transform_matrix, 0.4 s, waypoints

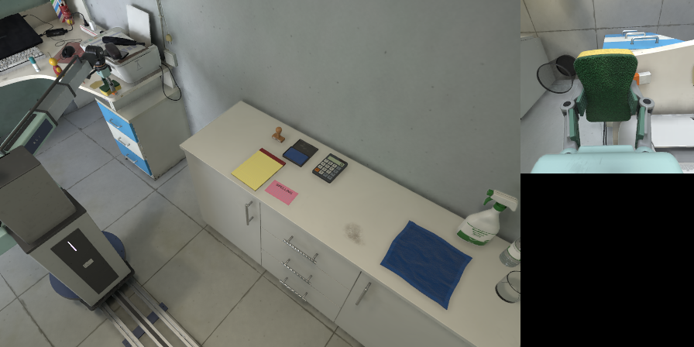R 411 -717 452, -1 0 -100, 100 -1 -1, 55. Base. Camera -1381 -8 1648, 42 -49 -77, -77 -64 -1
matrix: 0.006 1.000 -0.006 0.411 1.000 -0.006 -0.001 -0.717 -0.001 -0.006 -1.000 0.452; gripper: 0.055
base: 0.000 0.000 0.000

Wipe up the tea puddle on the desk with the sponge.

matrix: 0.007 1.000 -0.001 0.534 1.000 -0.007 -0.001 -0.721 -0.001 -0.001 -1.000 0.430; gripper: 0.052
